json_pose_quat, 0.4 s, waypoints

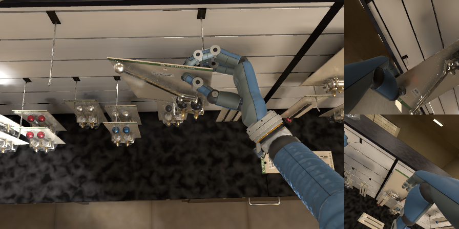R 665 -182 1471, 0 0 -100, 100 0 0, 154, tips 26 -17 196, 37 167 199, 7 168 200, -22 168 194. L 827 413 1427, 32 94 -9, -94 31 -13, 0, tips 27 -66 197, 37 -89 199, 7 -88 200, -22 -89 192. Camera 440 483 2257, 31 -2 -95, -3 -100 1
{"right": {"position": [0.665, -0.182, 1.471], "rotation": [0.000, -0.707, -0.707, 0.001], "gripper": 0.154, "thumb": [0.026, -0.017, 0.196], "index": [0.037, 0.167, 0.199], "middle": [0.007, 0.168, 0.200], "ring": [-0.022, 0.168, 0.194]}, "left": {"position": [0.827, 0.413, 1.427], "rotation": [0.572, -0.470, 0.571, 0.355], "gripper": 0.000, "thumb": [0.027, -0.066, 0.197], "index": [0.037, -0.089, 0.199], "middle": [0.007, -0.088, 0.200], "ring": [-0.022, -0.089, 0.192]}}

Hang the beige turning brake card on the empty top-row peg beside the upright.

{"right": {"position": [0.665, -0.184, 1.470]}, "left": {"position": [0.838, 0.312, 1.390], "rotation": [0.575, -0.469, 0.568, 0.356], "thumb": [0.023, -0.088, 0.188], "index": [0.036, -0.076, 0.194], "middle": [0.008, -0.077, 0.194]}}
